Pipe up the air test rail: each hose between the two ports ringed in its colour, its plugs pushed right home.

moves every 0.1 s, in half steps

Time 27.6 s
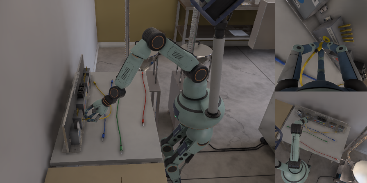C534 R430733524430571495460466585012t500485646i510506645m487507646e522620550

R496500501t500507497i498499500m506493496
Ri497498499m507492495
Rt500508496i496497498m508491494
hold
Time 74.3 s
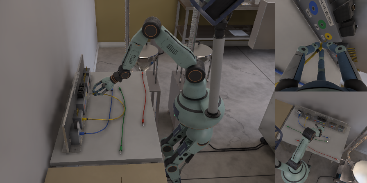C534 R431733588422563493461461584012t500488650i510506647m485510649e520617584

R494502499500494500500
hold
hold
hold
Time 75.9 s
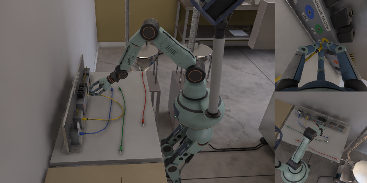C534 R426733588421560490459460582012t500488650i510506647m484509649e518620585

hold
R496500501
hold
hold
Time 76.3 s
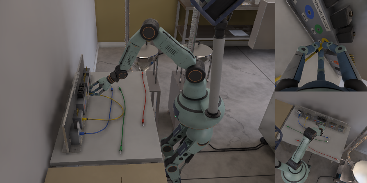C534 R425733588421560490459460582012t500488650i510506647m484509649e518620585

R494500499
R487500499
R485500499
R487500499
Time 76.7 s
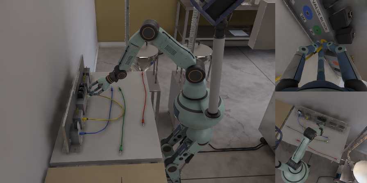C534 R424733588421560490459460582011t500489649i510506647m484508649e517621585

hold
hold
hold
R500504500498502509500t500502499m503498499
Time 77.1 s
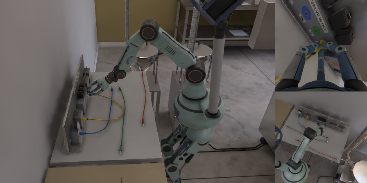C534 R423732588420559490460460582011t500490649i510506647m484508649e517621585

R504506499497502515500t500501500m501500500
R509510502498502521500t500498500i502501500m498501500
R513512503498502527500t500495500i504502500m496501500
R515514505496504529500t500486499i509505500m492503499
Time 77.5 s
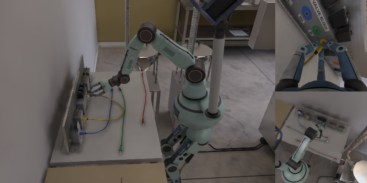C534 R424734588413547490467456583015t500487649i511506647m482511649e514625586

R515514505497504531500t500485497i508505500m491504497
R515510505496504529500t500491498m498502498
R513510503498502527500t500499499m502499499
R509506502498502521500t500503500m504498500
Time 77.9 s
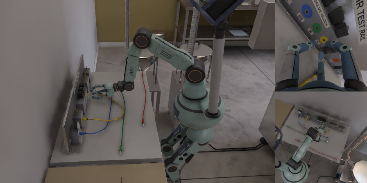C534 R427736589404526492480452585032t500476647i519511647m478512647e508634588

R507506503499502515500
hold
R502502500499500504500
hold
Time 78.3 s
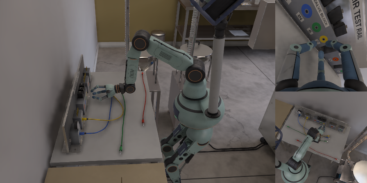C534 R428736589402521492483451586029t500478647i519511647m480511647e506638588

hold
Rm501500500
hold
R502498500t500499500m500500499
R506484501500504498500
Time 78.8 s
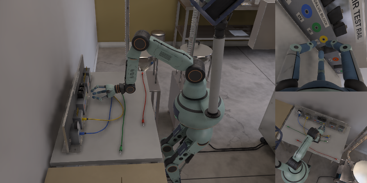C534 R428736589402521492483451586029t500478647i519511647m481511647e506638588

R512468499499510496500
R520454500498518492500
R527450502496528491500
R533458509495534489500
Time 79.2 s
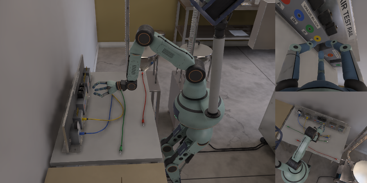C534 R432727590403525504492454588030t500477647i519511647m480511646e512627583

R536468517495536487500
R540482524495536487500
R541494530495536489500
R540502532495536489500
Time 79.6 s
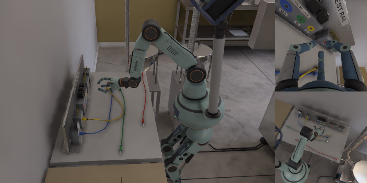C534 R440723594409533525509457590030t500477647i519511647m480511646e519617576

R540504532493536487500
R535508531493536487500
R531514530495536487500
R522524526495536487500
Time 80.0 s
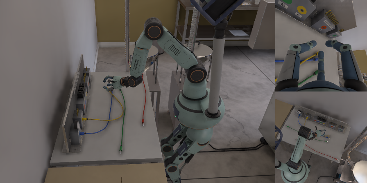C534 R449725603424544548530459586030t500477647i519511647m480511646e522614573

R516530525495536487500
R507536521495536489500
R502540518495534489500
R501534512496526491500
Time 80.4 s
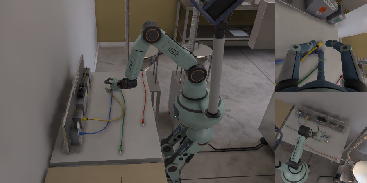C534 R452733608443552564548459577030t500477647i519511647m480511646e518619570

R499524506498516492500
R501514504499510496500
hold
hold
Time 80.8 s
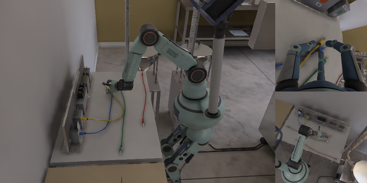C534 R452736609450554567553458573030t500477647i519511647m480511646e516622569

hold
R491502523500506500500
R482506547500512500500
R476506560500516500500
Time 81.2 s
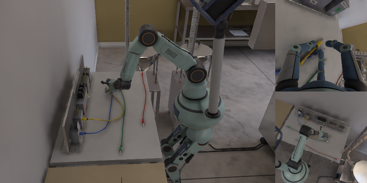C534 R450737616454554570558458570030t500477647i519511647m480511646e515623571

R475506563500518500500
R479514554500514500500
R484522540500512500500
R496526517
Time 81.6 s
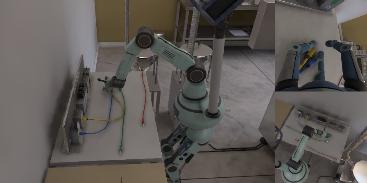C534 R446741626462555575565458564030t500477647i519511647m480511646e511629577

R503522495
R510512479
R512506473m498499501
R511506477m496498501
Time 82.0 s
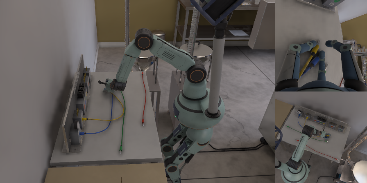C534 R448743622462554575565458564029t500477647i519511647m484513646e509631575

R509510484
R504510489m494497502
R503508493m493497502
R501506496m492497502
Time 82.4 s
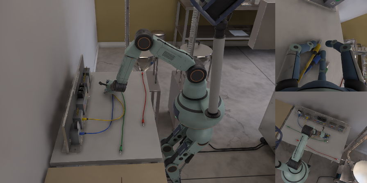C534 R449744621462554575565458563027t500478647i519511647m486515646e509631574

Rt500499500m490497502
Rm489496502
Rt500498500m488495502
Rm487495503
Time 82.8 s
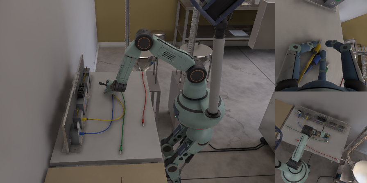C534 R449744620462554575565458563028t500478646i519511647m486515645e509631573

Rm486494503
R501504496m485494503
R503502493m485493503
R504502491m484493503
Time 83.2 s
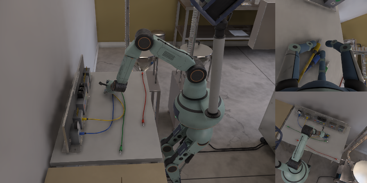C534 R449743620462554575564458564029t500476646i519511647m484514646e509631573

R504504489m483492502
Rt500501500m483492502
R500510498m482491502
R500512500
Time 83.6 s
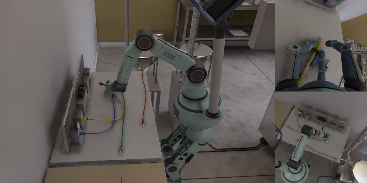C534 R450743619462554575565457563028t500477646i519511647m483513646e510630572

Rm481491502
hold
Rm480491502
Rm479492502
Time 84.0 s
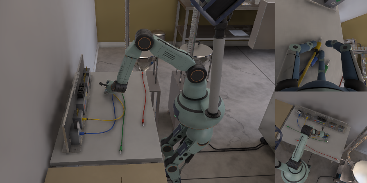C534 R450743619462554575564457563028t500477646i519511647m483512646e509630572

Rm478492502
hold
R500506498m477491503
R500504498m477491503
R502504498m477491503
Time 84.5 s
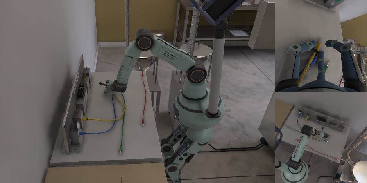C534 R449743619462554575564457563029t500477646i519511647m481511646e510630572

R502506498
Rm478492502
hold
hold
Rt500514500i494496500m501500500
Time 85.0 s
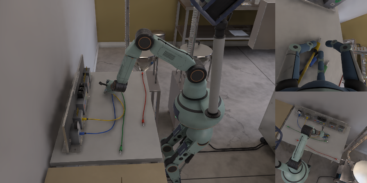C534 R449742619462554575564457563029t500477646i519511647m480511647e510630572

Rm509496500
Rt500514499i495497500
Rm506495501
Rt500510497m506495500
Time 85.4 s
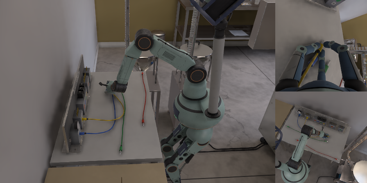C534 R450743618462554575565458564014t500490647i514508647m486512648e510630572

Rt500514495m506495499
Rt500516493m507495498
Rt500515492m508494498
Rt500511492
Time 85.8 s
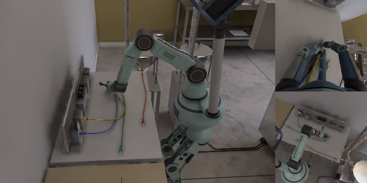C534 R450743618462555575565458564011t500498645i514508647m486516651e510630572

Rt500505494m510492498
hold
hold
R500500500t500489507m505496499
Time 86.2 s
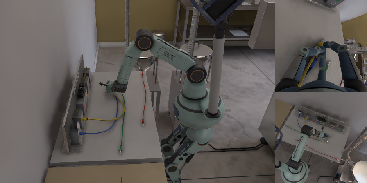C534 R450743619462555575565458564006t500504639i514508647m493511650e510630572

R500494500t500490507
R500486500t500489507
R500476500t500491505m502499499
R500470500t500495502
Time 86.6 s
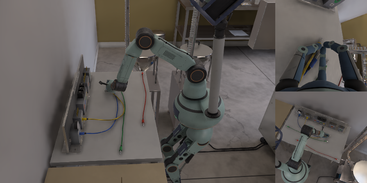C534 R450741618462555575565458564006t500493646i514508647m496509650e511628572

R500478500t500501500
R500492500t500503498
Rt500503498
Rt500502499
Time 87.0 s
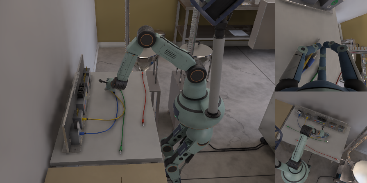C534 R450737618462555575565458564006t500493646i514508647m497509649e513626572

hold
hold
R510498488500496500500t500486501i504503500m486501498
R517498476500490500500t500483501i506504500m483503498
R522498471500486500500
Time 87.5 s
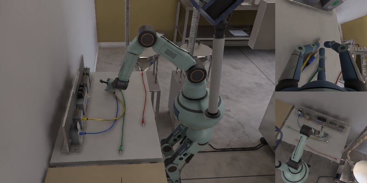C534 R451737616459555573562458566018t500483647i516510647m488509647e514624571

R522498471500486500500t500494500
R521496473500490500500m497501500
R517498476500490500500
R511500485
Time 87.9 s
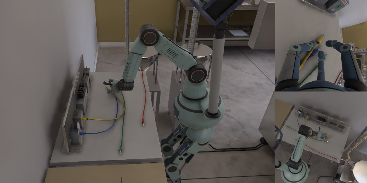C534 R456736610453554569556458571030t500477647i520512647m480511647e516621569

R505500495
hold
hold
R488502521500498500500
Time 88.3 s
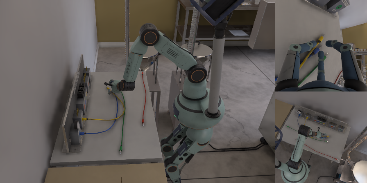C534 R456736609452554569556458572030t500477647i520512647m480511647e516621569

R478506542500496500500
R475514546500494500500
R476518540500494500500
R480518521500494500500
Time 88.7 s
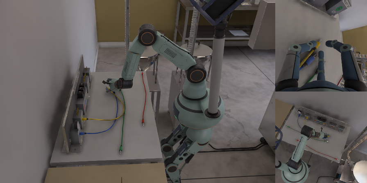C534 R451739618450554567553458574030t500477647i520512647m480511647e514624575

R484516500500492500500
R482510485500490500500
R478502482500488500500
R476500483500488500500
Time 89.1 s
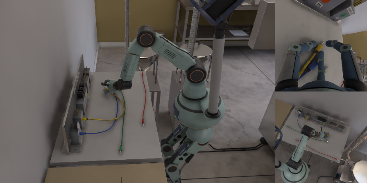C534 R446741616445554563547458578030t500477647i520512647m480511647e512626575

R476500483500488500500
R482502485500488500500
R490506492498490500500
R498512498
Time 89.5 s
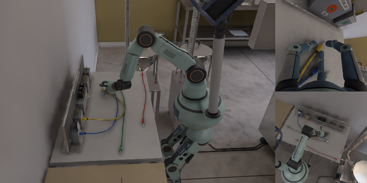C534 R443742613440555558541458581030t500477647i520512647m480512647e512627575

R502518502500498500500
R502514502
hold
R500506502m498499500
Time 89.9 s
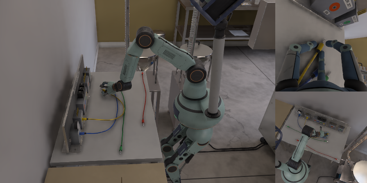C534 R443744613440555558541458581029t500478646i520512647m482512647e511628575

hold
Rm497499500
Rt500498501m497498500
Rt500508500i494496500m508493500
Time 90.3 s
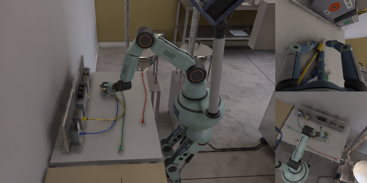C534 R443744613440555558540458581028t500478646i520512647m482512646e511628575

Rt500512501m507493501
Rm506495501
Rt500507500m503496500
Rm505494499
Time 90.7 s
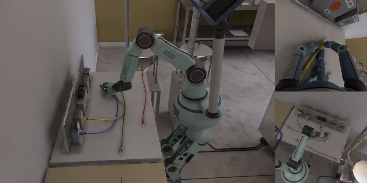C534 R443744613440555558541458581015t500487648i514508647m486510649e511629576

Rt500503500m506493499
Rm507492498
Rt500503499
hold
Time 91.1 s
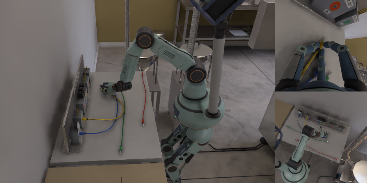C534 R443744613440554558541458581014t500487649i514508647m487510650e511629576

Rm507493497
hold
hold
R500494500
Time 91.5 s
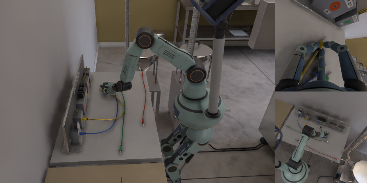C534 R443744613440555558541458581014t500487649i514508647m488510651e511629576

R500486500
R500476500
R500470500
R500478500
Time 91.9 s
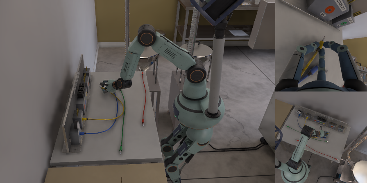C534 R443739613440555558541458581014t500486649i514508647m488510650e513625575

R500490500
R500498500
hold
hold
R499490494500492500500
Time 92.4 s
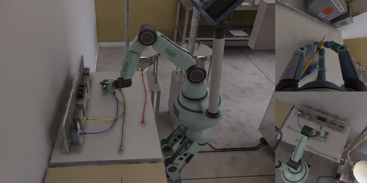C534 R443738613440555558541458581014t500486649i514508647m488510650e514624575

R499482486500484498500
R499478478497476497500
R497478470497472497500
R494480464497470497500
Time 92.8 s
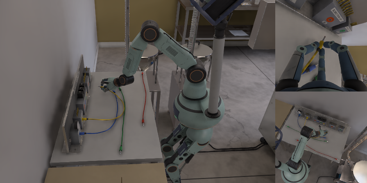C534 R443734608432556547526458587014t500486649i514508647m488509650e518619577

R489486461499468496500
R487492458499466496500
R484494456497466497500
R480496457497468497500
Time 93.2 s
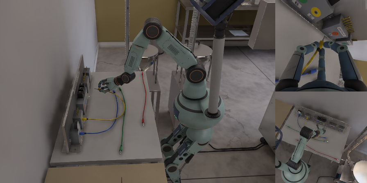C534 R439732599424559529503459591014t500486649i514508647m488510650e521615577

R479498460497468495500
R475502462497468495500
R475504471497470497500
R478506482498476498500
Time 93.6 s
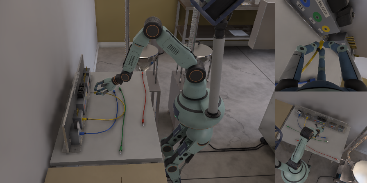C534 R434732590422562510481460590014t500486649i514508647m489510650e521615579

R482504494500484498500
R489502498500492498500
R496500499
hold
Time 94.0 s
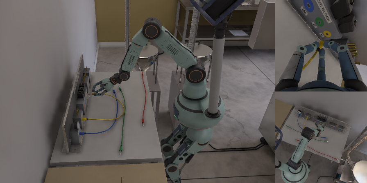C534 R432733589422562504474461588014t500486649i514508647m489509650e520617581

hold
hold
R498500498498500502500
R493502497499502504500
R491502498
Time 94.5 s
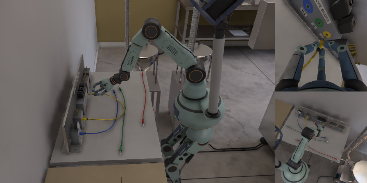C534 R431733589421561504475461588014t500486649i514508647m489509650e520617580

R487500499500500502500
R485500499
R485500499
R485500499
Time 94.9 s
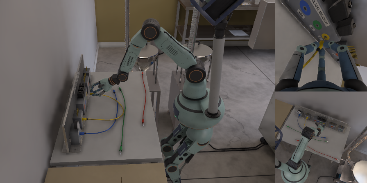C534 R428733589421561505475461588014t500486649i514508647m489509650e519618580

R487500499
R491500498
R494498499
Rm506494498
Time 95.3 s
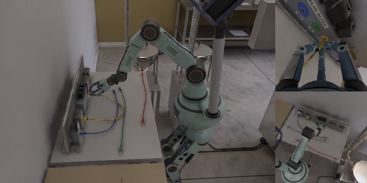C534 R427733588421561505475461588013t500486649i514508647m489509650e518619580

hold
hold
Rt500503499m504496499
R496502499t500501500m501499500
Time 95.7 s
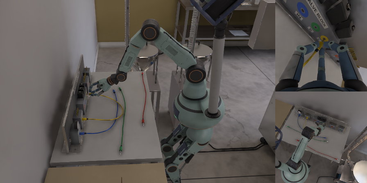C534 R426733588421561505475461588013t500486649i514508647m489509651e518619580

R494502499t500499500i501501500m499501499
Rt500496500i503502500m497502499
Rt500494499i505503500m494503499
Rt500489498i509505500m488505497
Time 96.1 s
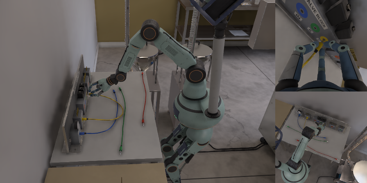C534 R425733588421561505475461588019t500482649i516509647m487510650e518619580

R502502502499498506500t500493498i505503500m492502497
R504506501501496514500t500498499i501501500m496500498
R509510502501494522500t500501499i498499500m500499499
R511510504500492527500t500502499m501499499
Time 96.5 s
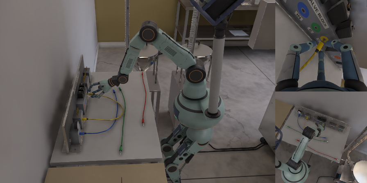C534 R426734589415553503477458588031t500477647i520512647m480512648e516622581

R511512504499490531500
R511512502499490533500
R511512502501490531500
R509510502500492527500
